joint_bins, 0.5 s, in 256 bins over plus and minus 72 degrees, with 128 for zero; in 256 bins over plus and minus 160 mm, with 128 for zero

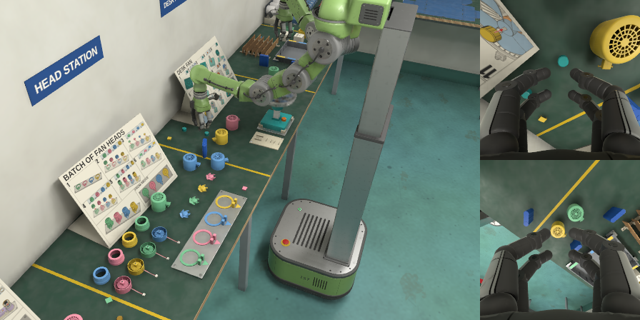R joints 40 4 68 46 105 165 110, 442 -499 266, 0 0 -100, 71 -70 0, 24, tips 19 -20 146, 18 20 146, -18 20 146, -18 -20 146. L joints -8 30 10 52 143 113 114, 603 119 62, 0 0 -100, -79 61 0, 26, tips 18 21 147, 18 -21 146, -18 -21 146, -18 21 146. Torso joints 785. Base. Camera -144 1548 1197, 28 -72 -64, -92 -38 3

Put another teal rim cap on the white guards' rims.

128 128 128 128 128 128 128 49 128 128 128 128 128 128 128 128 128 128 128 128 128 129 124 126 132 120 132 53 128 128 128 128 128 128 128 128 128 128 128 128 128 128 128 128
